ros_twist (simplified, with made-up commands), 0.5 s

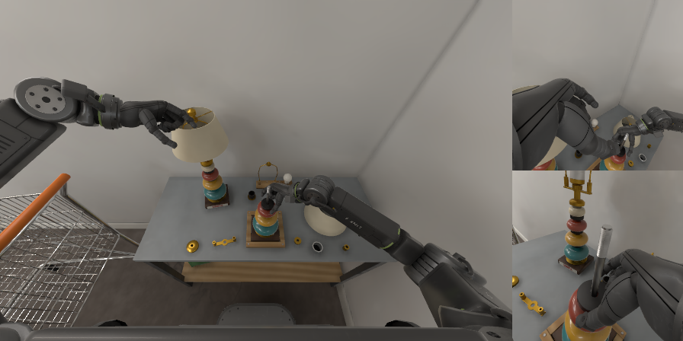R 455 -39 225, -20 49 -85, 92 39 0, 43, tips 12 2 104, 12 78 106, 5 37 63, -8 34 55, -19 34 49. L 449 164 528, -27 -75 -61, -91 40 -8, 39, tips 13 -4 105, 12 -74 105, 6 -36 62, -8 -34 55, -18 -33 50. Base. Head 0 48. Camera 132 1 755, 67 0 -74, 0 -100 0

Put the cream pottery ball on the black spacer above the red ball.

right_twist: {linear: {x: 0.000, y: 0.000, z: 0.000}, angular: {x: 0.00, y: 0.00, z: 0.00}}
right_gripper: {position: 0.059}
right_thumb: {thumb_x: 0.002, thumb_y: -0.016, thumb_z: -0.002}
right_index: {index_x: 0.002, index_y: 0.014, index_z: -0.004}
right_middle: {middle_x: 0.000, middle_y: 0.000, middle_z: 0.000}
right_ring: {ring_x: 0.000, ring_y: 0.000, ring_z: 0.000}
right_little: {little_x: 0.002, little_y: -0.002, little_z: 0.003}
left_twist: {linear: {x: 0.000, y: 0.000, z: 0.000}, angular: {x: 0.00, y: 0.00, z: 0.00}}
left_gripper: {position: 0.039}
left_thumb: {thumb_x: 0.000, thumb_y: 0.000, thumb_z: 0.000}
left_index: {index_x: 0.000, index_y: 0.000, index_z: 0.000}
left_middle: {middle_x: 0.000, middle_y: 0.000, middle_z: 0.000}
left_ring: {ring_x: 0.000, ring_y: 0.000, ring_z: 0.000}
left_little: {little_x: 0.000, little_y: 0.000, little_z: 0.000}
cmd_vel: {linear: {x: 0.000, y: 0.000}, angular: {z: 0.000}}
head: {pan: 0.00, tilt: 0.00}
